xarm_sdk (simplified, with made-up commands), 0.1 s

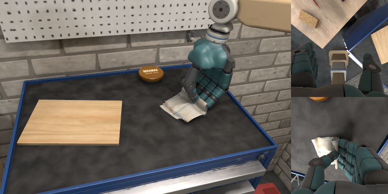R 380 -624 1001, 7 10 -99, -52 -85 -12, 0, tips 0 -15 180, 43 7 184, 14 7 184, -14 7 184, -43 7 184. L 655 -25 1133, 0 0 -100, 0 -100 0, 156, tips 0 97 180, 43 -93 183, 14 -93 183, -14 -93 183, -43 -93 183. Camera 230 3 1456, 38 -70 -61, -86 -50 4
right.set_servo_cartesian([380.0, -623.9, 1001.4, -173.0, -0.2, -31.6])
right.set_gripper_position(0)
right.move_thumb(0.0, -15.2, 180.4)
right.move_index(42.7, 6.8, 183.6)
right.move_middle(14.2, 6.8, 183.6)
right.move_ring(-14.2, 6.8, 183.6)
right.move_little(-42.7, 6.7, 183.6)
left.set_servo_cartesian([655.3, -25.3, 1132.9, -179.9, 0.2, 0.2])
left.set_gripper_position(850)
left.move_thumb(0.0, 96.6, 180.2)
left.move_index(42.7, -93.4, 183.4)
left.move_middle(14.2, -93.4, 183.4)
left.move_ring(-14.2, -93.4, 183.4)
left.move_little(-42.7, -93.4, 183.4)

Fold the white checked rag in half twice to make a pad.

right.set_servo_cartesian([379.1, -624.8, 1008.0, -164.3, -0.3, -31.6])
right.move_thumb(0.0, -3.5, 175.8)
right.move_index(42.7, 2.2, 181.8)
right.move_middle(14.2, 2.2, 181.8)
right.move_ring(-14.2, 2.2, 181.8)
right.move_little(-42.7, 2.2, 181.8)
left.set_servo_cartesian([654.8, -25.5, 1133.2, -179.8, 0.2, 0.2])
